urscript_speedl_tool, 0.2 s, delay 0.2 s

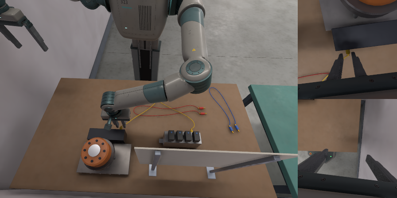R -560 448 568, 0 100 0, -99 0 16, 128. L -150 748 285, 0 100 0, -100 0 2, 28. Base. Camera 817, 1 85 52, 100 -1 0

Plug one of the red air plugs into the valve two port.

speedl(in_tool([-0.001, -0.002, -0.001, 0.00, 0.00, 0.00]), a=5) # right
rq_move(0) # right
speedl(in_tool([-0.008, -0.277, -0.002, 0.03, 0.00, -0.92]), a=5) # left
rq_move(200) # left
set_base([0.000, 0.000, 0.00])
